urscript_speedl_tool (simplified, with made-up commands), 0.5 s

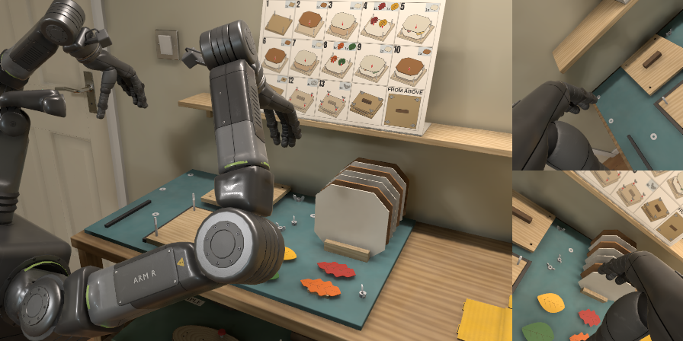R 9 293 810, 0 100 0, 61 0 79, 96, tips 15 -12 123, 21 106 124, 4 106 125, -13 107 122, -28 104 102. L -307 274 1029, 0 100 0, -61 0 -79, 96, tips 15 12 123, 21 -106 124, 4 -106 125, -13 -107 122, -28 -104 102. Base. Camera 578, 0 39 92, 100 1 0

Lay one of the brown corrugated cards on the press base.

right: speedl(in_tool([-0.001, 0.000, 0.000, 0.00, 0.00, 0.00]), a=5)
right: rq_move(0)
right: set_thumb([0.000, 0.000, 0.000])
right: set_index([0.000, 0.000, 0.000])
right: set_middle([0.000, 0.000, 0.000])
right: set_ring([0.000, 0.000, 0.000])
right: set_little([0.000, 0.000, 0.000])
left: speedl(in_tool([0.001, 0.000, 0.000, 0.00, 0.00, 0.00]), a=5)
left: rq_move(0)
left: set_thumb([0.000, 0.000, 0.000])
left: set_index([0.000, 0.000, 0.000])
left: set_middle([0.000, 0.000, 0.000])
left: set_ring([0.000, 0.000, 0.000])
left: set_little([0.000, 0.000, 0.000])
set_base([-0.002, -0.169, 0.083])
